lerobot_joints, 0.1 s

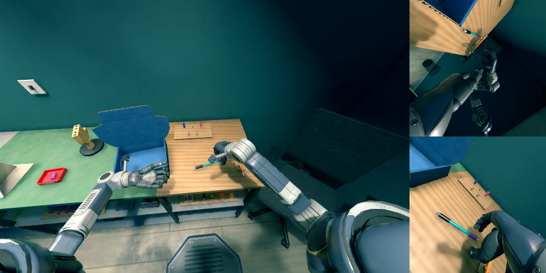R joints 52 35 -82 106 20 -74 26, 483 -117 894, 1 0 -100, 97 25 1, 43, tips 15 17 124, 24 76 125, 7 76 126, -10 40 66, -22 39 59. L joints 78 37 -93 69 140 -95 64, 391 151 1004, -11 -66 74, -7 75 66, 0, tips 64 -95 80, 23 -80 105, 4 -84 111, -13 -78 105, -32 -69 91. Torso joints 623. Base. Head -5 48. Camera 111 -6 1482, 67 -6 -74, -9 -100 0
{"right_j1.pos": 51.7, "right_j2.pos": 35.1, "right_j3.pos": -82.3, "right_j4.pos": 105.9, "right_j5.pos": 19.9, "right_j6.pos": -73.6, "right_j7.pos": 26.4, "right_grip.pos": 45, "right_thumb_x.pos": 14.8, "right_thumb_y.pos": 17.5, "right_thumb_z.pos": 124.2, "right_index_x.pos": 23.8, "right_index_y.pos": 75.7, "right_index_z.pos": 125.5, "right_middle_x.pos": 6.5, "right_middle_y.pos": 76.1, "right_middle_z.pos": 125.6, "right_ring_x.pos": -9.9, "right_ring_y.pos": 39.8, "right_ring_z.pos": 65.9, "right_little_x.pos": -21.5, "right_little_y.pos": 39.3, "right_little_z.pos": 59.3, "left_j1.pos": 77.8, "left_j2.pos": 37.1, "left_j3.pos": -92.9, "left_j4.pos": 68.8, "left_j5.pos": 140.0, "left_j6.pos": -94.8, "left_j7.pos": 64.5, "left_grip.pos": 0, "left_thumb_x.pos": 63.7, "left_thumb_y.pos": -95.3, "left_thumb_z.pos": 79.9, "left_index_x.pos": 23.0, "left_index_y.pos": -79.9, "left_index_z.pos": 104.6, "left_middle_x.pos": 4.4, "left_middle_y.pos": -83.7, "left_middle_z.pos": 110.7, "left_ring_x.pos": -13.1, "left_ring_y.pos": -78.2, "left_ring_z.pos": 105.4, "left_little_x.pos": -31.7, "left_little_y.pos": -68.9, "left_little_z.pos": 91.1, "t1.pos": 622.8, "forward.pos": 0.0, "left.pos": 0.0, "turn_left.pos": 0.0, "pan.pos": -5.0, "tilt.pos": 48.0}

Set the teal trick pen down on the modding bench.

{"right_j1.pos": 58.2, "right_j2.pos": 36.4, "right_j3.pos": -83.3, "right_j4.pos": 112.5, "right_j5.pos": 23.7, "right_j6.pos": -78.1, "right_j7.pos": 24.2, "right_grip.pos": 45, "right_thumb_x.pos": 14.7, "right_thumb_y.pos": 17.6, "right_thumb_z.pos": 124.2, "right_index_x.pos": 23.8, "right_index_y.pos": 75.9, "right_index_z.pos": 125.5, "right_middle_x.pos": 6.5, "right_middle_y.pos": 76.2, "right_middle_z.pos": 125.7, "right_ring_x.pos": -10.0, "right_ring_y.pos": 39.9, "right_ring_z.pos": 66.1, "right_little_x.pos": -21.4, "right_little_y.pos": 39.3, "right_little_z.pos": 59.0, "left_j1.pos": 77.7, "left_j2.pos": 37.1, "left_j3.pos": -92.9, "left_j4.pos": 68.7, "left_j5.pos": 140.0, "left_j6.pos": -94.8, "left_j7.pos": 64.5, "left_grip.pos": 0, "left_thumb_x.pos": 63.5, "left_thumb_y.pos": -95.1, "left_thumb_z.pos": 80.0, "left_index_x.pos": 23.0, "left_index_y.pos": -80.0, "left_index_z.pos": 104.6, "left_middle_x.pos": 4.5, "left_middle_y.pos": -83.7, "left_middle_z.pos": 110.6, "left_ring_x.pos": -13.5, "left_ring_y.pos": -77.8, "left_ring_z.pos": 105.5, "left_little_x.pos": -31.8, "left_little_y.pos": -69.0, "left_little_z.pos": 91.1, "t1.pos": 622.7, "forward.pos": 0.1, "left.pos": 0.1, "turn_left.pos": 0.0, "pan.pos": -5.0, "tilt.pos": 47.9}
